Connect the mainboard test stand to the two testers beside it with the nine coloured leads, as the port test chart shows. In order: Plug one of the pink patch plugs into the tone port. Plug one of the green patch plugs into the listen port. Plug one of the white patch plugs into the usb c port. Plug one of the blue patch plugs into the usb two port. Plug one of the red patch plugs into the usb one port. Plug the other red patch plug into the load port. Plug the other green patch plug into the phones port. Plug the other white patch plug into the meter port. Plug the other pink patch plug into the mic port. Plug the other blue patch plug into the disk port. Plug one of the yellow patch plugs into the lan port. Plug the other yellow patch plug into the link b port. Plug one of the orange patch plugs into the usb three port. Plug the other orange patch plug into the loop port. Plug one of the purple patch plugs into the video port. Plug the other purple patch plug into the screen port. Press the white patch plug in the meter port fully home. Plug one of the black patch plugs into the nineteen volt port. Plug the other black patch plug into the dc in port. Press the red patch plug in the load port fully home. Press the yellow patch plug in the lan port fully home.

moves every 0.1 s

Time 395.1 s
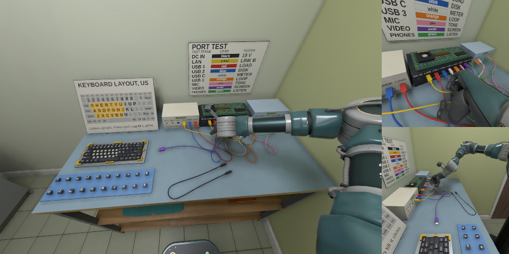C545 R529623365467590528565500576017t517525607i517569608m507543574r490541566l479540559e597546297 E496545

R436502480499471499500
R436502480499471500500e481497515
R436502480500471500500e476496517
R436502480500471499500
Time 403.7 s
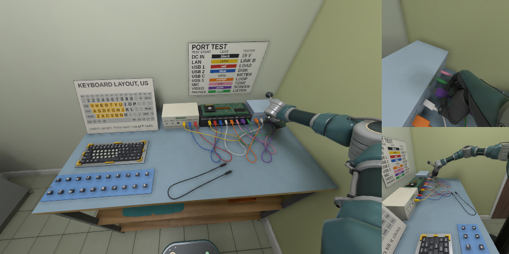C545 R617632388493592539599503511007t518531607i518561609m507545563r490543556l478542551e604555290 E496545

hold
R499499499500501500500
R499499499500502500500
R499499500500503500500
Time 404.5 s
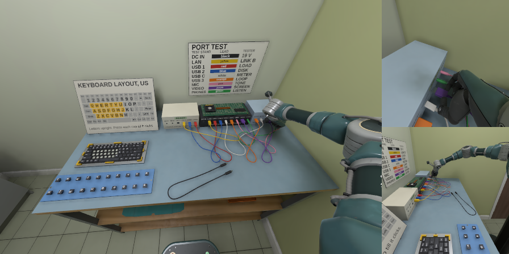C545 R617632389495592538600503505007t518531607i518561609m507545563r490543556l478542551e602555292 E496545

hold
R499499501500501500500
R499500503500501500500
hold
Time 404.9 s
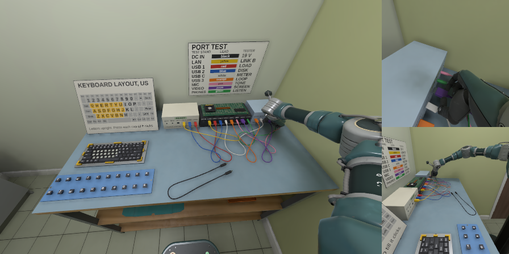C545 R617632390496592538600504503007t518531607i518561609m507545563r490543556l478542551e601555294 E496545

R499499500499500500500
hold
R499499500499500500500
hold
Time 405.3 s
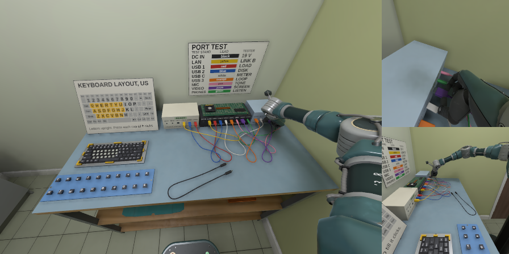C545 R617633390496593537600504502007t518531607i518561609m507545563r490543556l478542551e600556294 E496545

hold
R499499500499500500500
hold
hold
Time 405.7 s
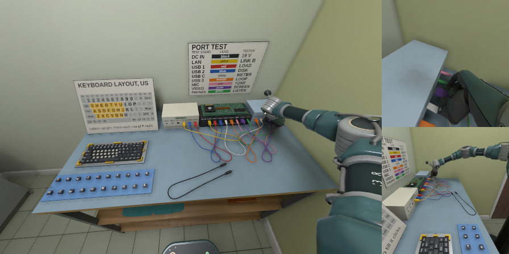C545 R617633390496593536600504502007t518531607i518561609m507545563r490543556l478542551e600556295 E496545

hold
hold
R499499501
R499499502
R499499502501499500500
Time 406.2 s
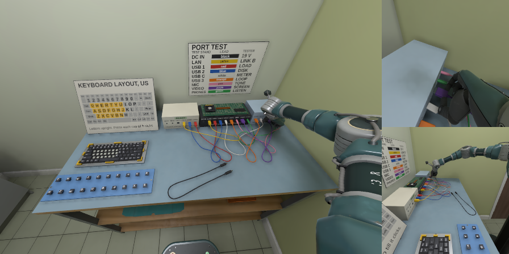C545 R617633391496593536600504502007t518531607i518561609m507545563r490543555l478542551e600556295 E496545

hold
hold
hold
R499498500
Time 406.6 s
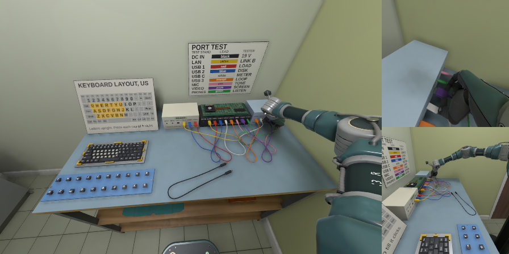C545 R617633391496593536600504502007t518531607i518561609m507545563r490543556l478542551e600556295 E496545

R499498498500499499500
R499498498500498499500
R499498498499498499500
R498498498499498499500
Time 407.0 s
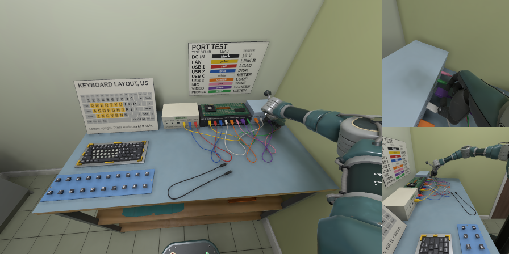C545 R617632390496593535600502504007t518531607i518561609m507545563r490543555l478542551e600555294 E496545

R498499498499498499500
hold
R499498499500499499500
R499498499500499499500
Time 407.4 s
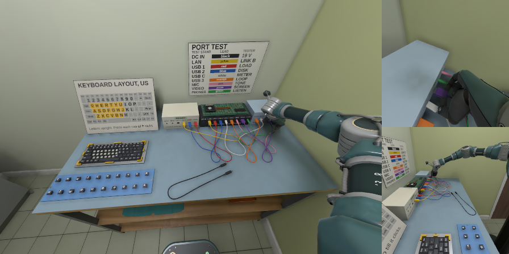C545 R617632390497594535600501506007t518531607i518561609m507545563r490543556l478542551e601555294 E496545

hold
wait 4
R499499499500499500500
hold
R499499500500498500500
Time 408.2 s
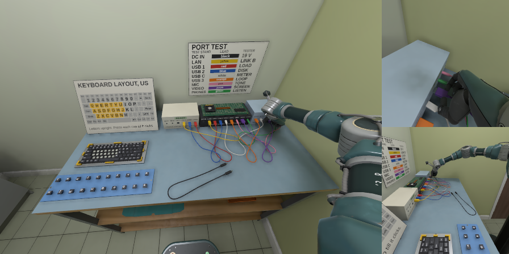C545 R617632390496594534600501507007t518531607i518561609m507545563r490543555l478542551e601555294 E496545

R499499502
R499499503501499500500
R498499502
hold
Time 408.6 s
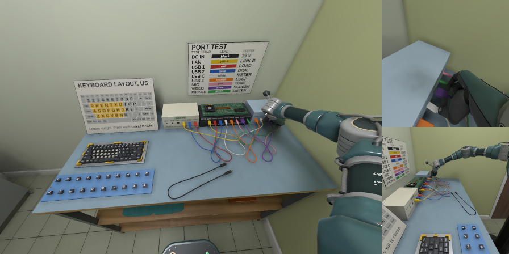C545 R617632391496594535600501509007t518531607i518561609m507545563r490543555l478542551e600556294 E496545

hold
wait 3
R497499501500501500500t503522487i505478485
R497499502500501499500
R496499502500501497500
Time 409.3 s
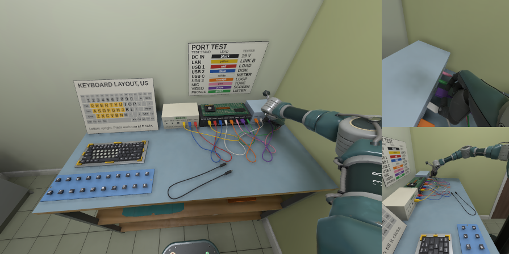C545 R617632391497594535600501508007t517531607i518561609m507545563r490543555l478542551e600556295 E496545

R497499503500502496500
R497499503500502502500
R497498503500502507500
R497498504501501502500
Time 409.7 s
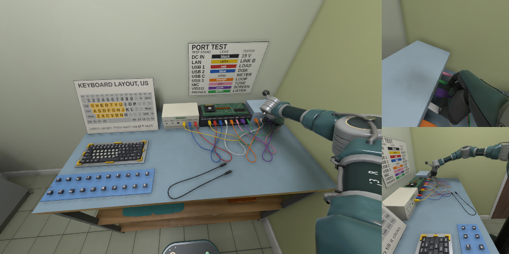C545 R617632392496594535600502504007t517531607i518561609m507545563r490543555l478542551e599556296 E496545

R496499504501501495500
R496499504500500499500
R496499505500500506500
hold
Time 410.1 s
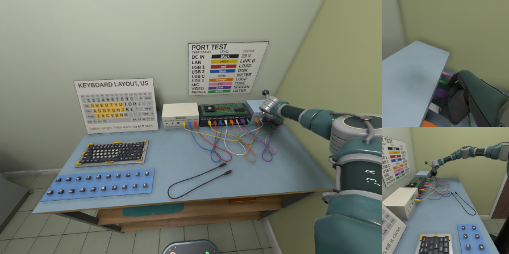C545 R617632392497594535600503503007t516531607i518561609m507545563r490543555l478542551e598557297 E496545

R496499505501499500500
R496499505500499497500
hold
hold
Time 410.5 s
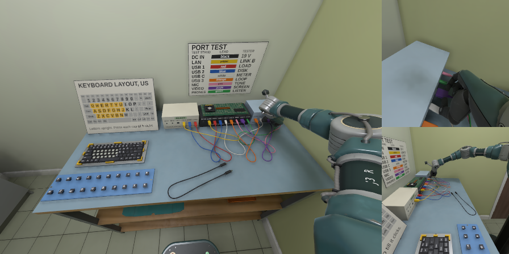C545 R617632393498594535600501503007t516531607i518561609m507545563r490543555l478542551e598557298 E496545

R496499505
R496500506
R496500506500500498500
R496500506501500496500
R496500507501499502500
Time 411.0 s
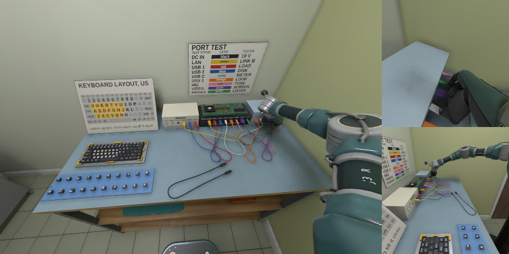C545 R617632393501594535600498502007t516531607i518561609m507545563r490543555l478542551e597557299 E496545

R496499507500499508500
R496500506500499503500
R496501505500499495500
R495501505500499499500
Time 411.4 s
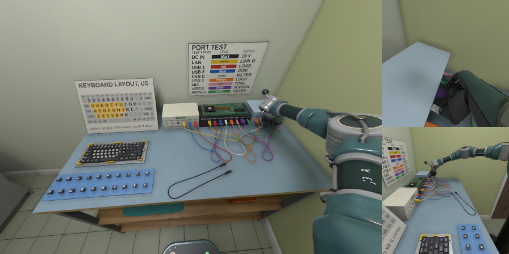C545 R617632394500594535600500502007t515531607i518561609m507545563r490543555l478542551e596557299 E496545

R496500505500500506500
R495500505500500502500
R495501505500499495500
R495501505500499496500
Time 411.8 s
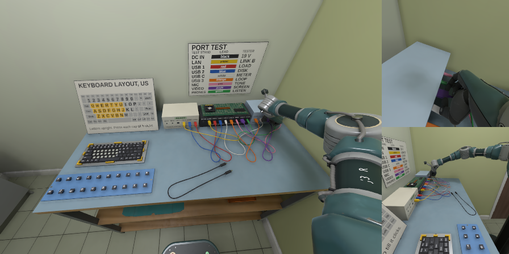C545 R617632394500594535600499501007t515532607i518561609m507545563r490543555l478542551e596557299 E496545

R496500505501499502500
R496500505501499504500
hold
hold
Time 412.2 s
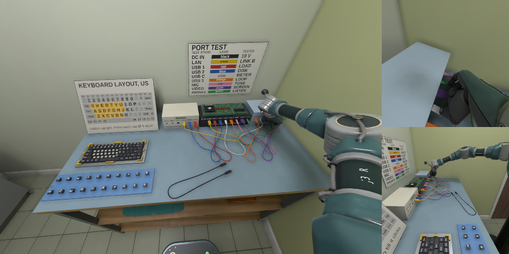C545 R617632394499593536600501501007t515531607i518561609m507545563r490543555l478542551e596557299 E496545

hold
R497500503500498501500
R498500501500496501500
R499500499500495501500
R499500498500496501500
